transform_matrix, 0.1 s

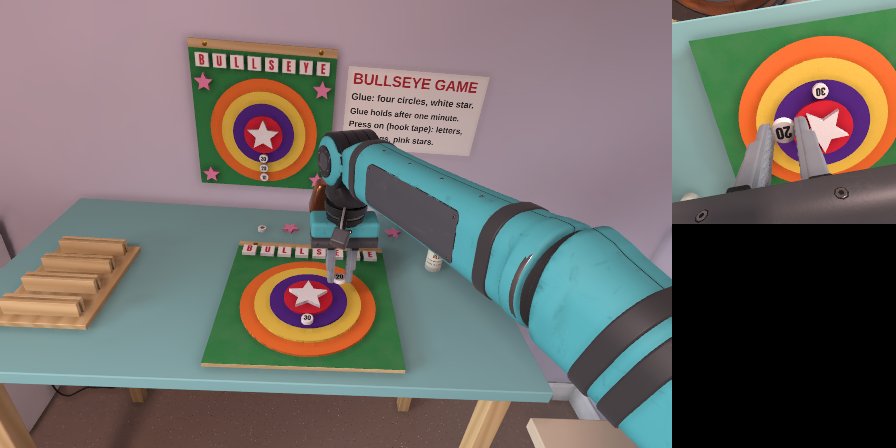R 427 295 144, 0 -1 -100, -36 93 -1, 22. Camera -145 188 600, 84 18 -52, 25 -96 8
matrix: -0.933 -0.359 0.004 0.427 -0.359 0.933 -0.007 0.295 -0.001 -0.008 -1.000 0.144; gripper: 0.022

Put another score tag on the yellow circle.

matrix: -0.956 -0.293 -0.001 0.389 -0.293 0.956 0.000 0.332 0.001 0.000 -1.000 0.082; gripper: 0.000
